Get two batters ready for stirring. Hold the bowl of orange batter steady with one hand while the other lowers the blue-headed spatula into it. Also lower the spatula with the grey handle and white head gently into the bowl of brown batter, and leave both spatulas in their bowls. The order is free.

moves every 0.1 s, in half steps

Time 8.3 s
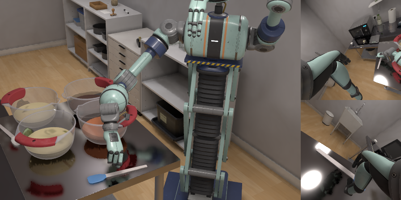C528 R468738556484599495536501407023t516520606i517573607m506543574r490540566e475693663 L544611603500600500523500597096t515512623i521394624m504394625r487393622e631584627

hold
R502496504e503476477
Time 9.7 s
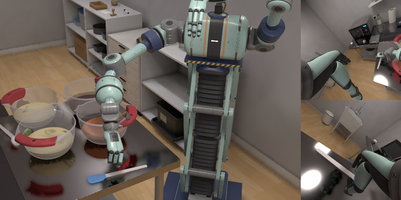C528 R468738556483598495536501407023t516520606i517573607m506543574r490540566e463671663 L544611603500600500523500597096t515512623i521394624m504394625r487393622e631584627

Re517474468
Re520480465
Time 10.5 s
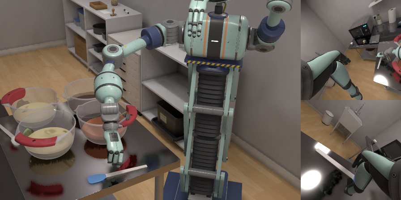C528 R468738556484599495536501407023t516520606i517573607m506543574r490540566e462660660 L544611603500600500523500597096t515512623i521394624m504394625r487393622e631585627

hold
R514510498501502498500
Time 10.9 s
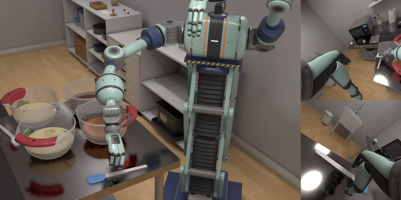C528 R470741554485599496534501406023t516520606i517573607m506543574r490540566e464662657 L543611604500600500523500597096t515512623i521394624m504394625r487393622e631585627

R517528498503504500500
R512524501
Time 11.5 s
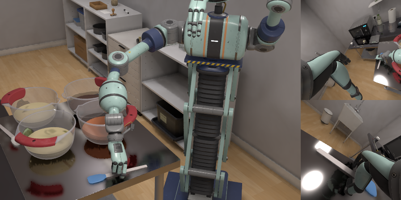C528 R473749553485599497533502405023t516520606i517573607m506543574r490540566e468667654 L543611604500600500523500597096t515512623i521394624m504394625r487393622e631585627

Ri500500501
hold
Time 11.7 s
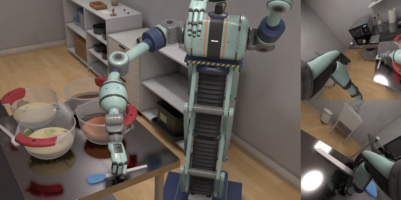C528 R473749553485599497533502406022t516520606i517572607m506543574r490540566e468667654 L544611604500600500523500597096t515512623i521394624m504394625r487393622e631584627

Rt501502500i500500501
Rt501505500i500496501
hold
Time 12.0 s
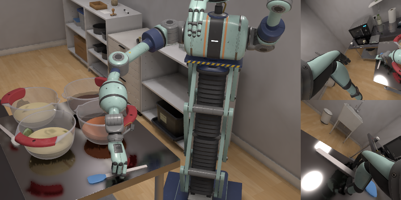C528 R473749553485599497533502405020t517522606i517571607m506543574r490540566e468667654 L544611604500600500523500597096t515512623i521394624m504394625r487393622e631585627

R503500510t500504500i500496501
Ri500496501
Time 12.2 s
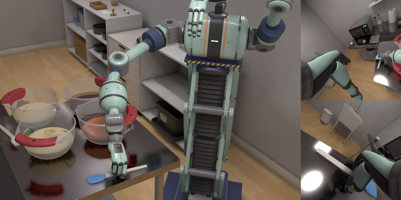C528 R473749553485599497533502405016t517525606i517568607m506543574r490540566e468667654 L544611603500600500523500597096t515512623i521394624m504394625r487393622e631585627

Rt500502500i500496501
Rt500502500i500496501
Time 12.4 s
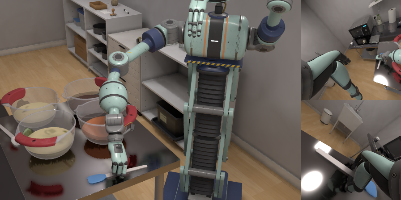C528 R473749553485599497533502405013t517527606i517566607m506543574r490540566e468667654 L544611604500600500523500597096t515512623i521394624m504394625r487393622e631585627

Rt500503500i500496501
Rt500503500i500496501
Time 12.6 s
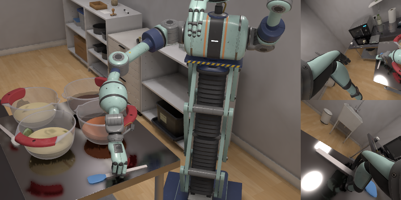C528 R473749553485599497533502405010t517528606i518564607m506543574r490540566e468667654 L544611604500600500523500597096t515512623i521394624m504394625r487393622e631585627

Rt500503500i500496500
Rt501503500i501495500
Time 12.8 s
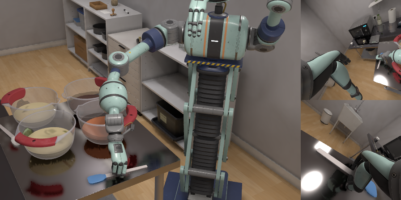C528 R473749553485599497533502405008t517530606i518562607m506543574r490540566e468667654 L544611604500600500523500597096t515512623i521394624m504394625r487393622e631585627

Rt500500499i500499500
Rt501503498i501496498m500500498r500500498
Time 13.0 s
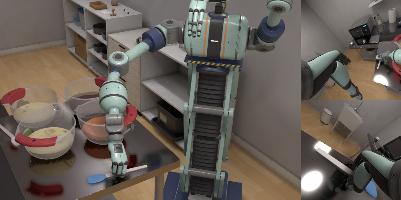C528 R473749553485599497533502405008t517530606i518561607m506543574r490540566e468667654 L544611604500600500523500597096t515512623i521394624m504394625r487393622e631585627

Rt501507496i501493496m500500497r500500497
Rt501508497i501492497m500500497r500500497
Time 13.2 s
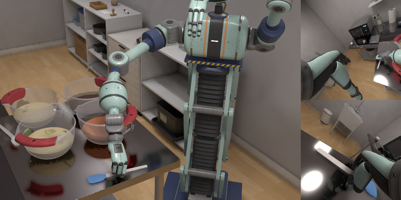C528 R473749553485599497533502406007t517531606i518562607m506543572r490540564e468667654 L544611604500600500523500597096t515512623i521394624m504394625r487393622e631585627

Rt501508496i502491496m500500497r500500497
Rm500500497r500500497
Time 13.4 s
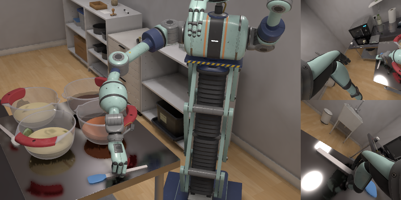C528 R473749553485599497533502406006t518531606i518562607m506543570r490540562e468667654 L544611604500600500523500597096t515512623i521394624m504394625r487393622e631585627

Rm500500497r500500497
Rt500508497i501490496m500500497r500501497
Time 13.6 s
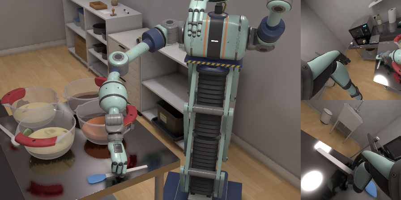C528 R473749553485599497533502405006t518531606i519562607m506543568r490540560e468667654 L544611604500600500523500597096t515512623i521394624m504394625r487393622e631585627

R503498510 L496504505500502500500t500499501i500501501m500502500r500502500
R504488511m500500497r500501497 L481524505497510500500t500495501i500505501m500505500r500505500
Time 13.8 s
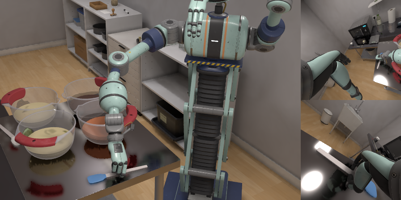C528 R473749553485599497533502406006t518531607i518561608m506543567r490541559e468667654 L543612604500600500525500597096t515511623i521396625m504395625r488395622e631585627

R501476511500502500500 L461550508494520501500t500492501i500508501m500508500r500508500
R500462510t500507497i501491496m500500497r500501498e509488485 L447570510493528502500t500490501i500509501m500510500r500510500
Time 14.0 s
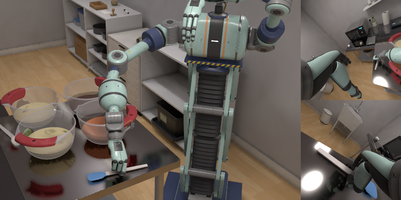C528 R472746554486599497532502405006t518531607i518561608m506543565r490542557e467666655 L538619604499600497533503594089t515505624i521402625m504401625r488400622e629587625

R501454511501504498500t500504498i501494497m500501498 L442582513492532504500t500490500i500510500m500511500r500510500
R502438514501506496500t500502498i501495497r500501499 L439588517491534505500t500495500i500504500m500505500r500505500
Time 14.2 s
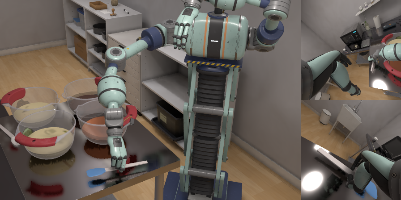C528 R473741554487599498530502405007t518531607i518561608m506544563r490542556e465662656 L531628605497600494545506589076t515499624i521408626m504408625r488407622e627591622

R500426520502506494500r500501500 L441588518491534505500t500495500i500504500m500505500r500505500e474556462
R495410526502510491500 L441588518492534507500t500498500i500500499m500501500r500504500e472556464
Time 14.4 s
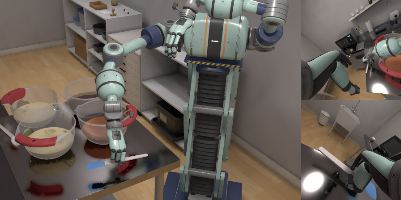C528 R472733556489599499528502404007t518531607i518561608m506544563r490543556e462658658 L524638607495599491556510582073t515497624i521409626m504409625r488409622e624595619

R493402532504512488500 L441588518492534507500t500493500i500503500m500502500e472562464
R491396538505514486500t499503498 L444588517492534507500t500499500i500501500r500501500e472568464
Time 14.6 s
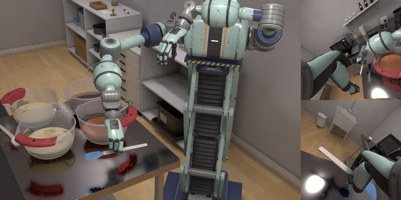C528 R471722559494600501523502403007t518531607i518561608m506544563r490543556e459652662 L518648608491599490566514574069t515494624i521410625m504410625r488411622e622600616

R490396543504516485500t499504498i501494497 L444592517492536507500t500498500i500503500r500501500e472576464
R489396547502518484500t499505497i501493496m500501500 L445590519493536510500t500501500m500502500e474574468
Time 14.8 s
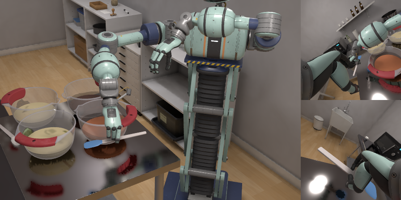C528 R470711563500600502517502401007t518531607i518561608m506544563r490543556e455647668 L511658610487598488575517564068t515494624i521412625m504410625r488411622e618607613

R487402553503520482500t500506497i502492496 L449590521494534511500i500501500
R485408562503522480500t500507496i502491495 L450590522495534509500
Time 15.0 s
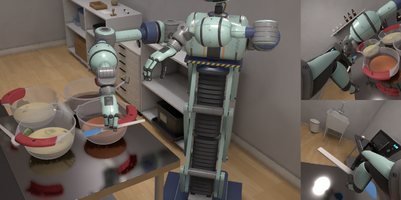C528 R469701569507600502509502400007t518531607i518561608m506545563r490543556e452644674 L506668612482598488582521553067t515494624i521412625m504412625r488412622e616613610

R484410571503524480500t500508496i502490495e482478544 L450594522495536509500
R483418578503524477500e482480549 L451594525495536509500
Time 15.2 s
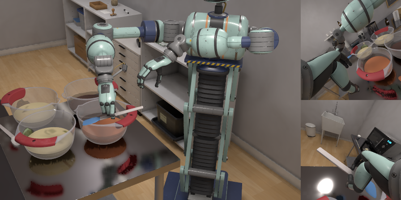C528 R467691576515599502500502400007t518531607i518561608m506545563r490543556e448641682 L500678614478597489588525541067t515494624i521412625m504412625r488412622e613622608

R481430584501526476500e483488558 L455594526497534510500e477618480
R479448593501528476500r500500499 L459594527497534510500e486648482
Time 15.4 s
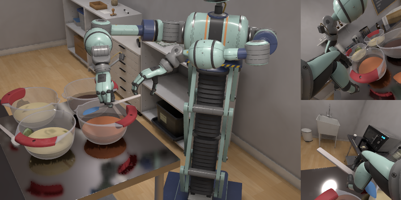C528 R465685585524597500490502401007t518531607i518561608m506545563r490543556e446639692 L495688617473596492591528529067t515494624i521412625m504412625r488412622e610633606

R481460594501528476500 L463586525497532510500
R481478594498528476500 L470574522498526509500e491626505
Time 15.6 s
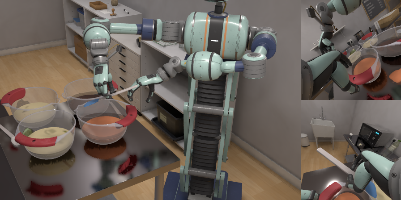C528 R464681595532595497480504402007t518531607i518561608m506545563r490543555e444640703 L490697619469595494593532518067t515494624i521412625m504412625r488412622e608646605

R479494593498530476500 L479558521498520506500e494616511
R480506585498530476500 L491534515499510504500
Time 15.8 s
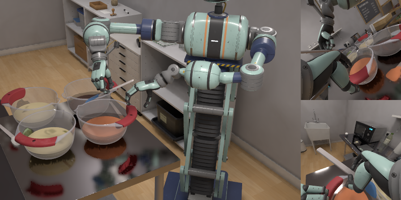C528 R461681604540591491469505405007t518531607i518561608m506545563r490543555e443643714 L488703621466594495593534512067t515494624i521412625m504412625r488412622e608659606

R483512575496526479500
R490510545497514488500t500506497i501491495 L502498504500500500500
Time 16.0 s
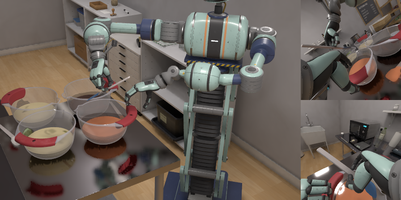C528 R460682611545588486461506408007t518531607i518561608m506545563r490543555e444646724 L488703621466594495593535512067t515494624i521412625m504412625r488412622e608662607

R498502516t500503498i501494497m500500499
Rt499502498i501495497
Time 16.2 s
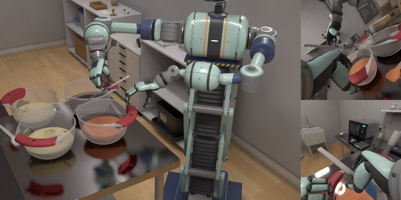C528 R460682612546588486460506408007t518531607i518561608m506545563r490543555e444647727 L488703621466594495593535512067t515494624i521412625m504412625r488412622e608661607

Rm500499500r500500501
hold
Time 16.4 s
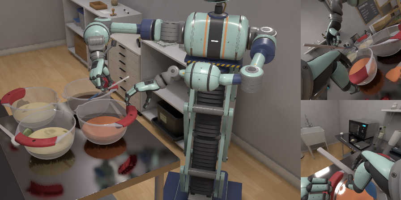C528 R460683611546588486461506408007t518531606i518562608m506545563r490543556e444647726 L488703621466594496593534512067t515494624i521412625m504412625r488412622e608661607

R501498506m500500501
R501496508 L503500510
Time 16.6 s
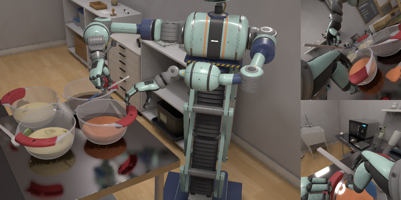C528 R460682611546588486461506408007t517531606i518562608m506545563r490543556e444647726 L488703621466594496593534512067t515494624i521412625m504412625r488412622e608661607

R500496510 L504500511
hold
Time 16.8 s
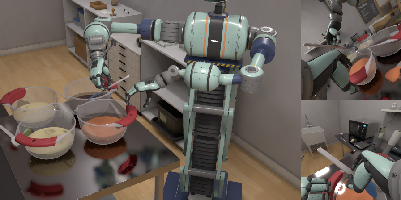C528 R460682612546588486461506408007t517531606i518562608m506545563r490543556e444647727 L488703622466594495593534512067t515494624i521412625m504412625r488412622e608662607

R502498504
hold
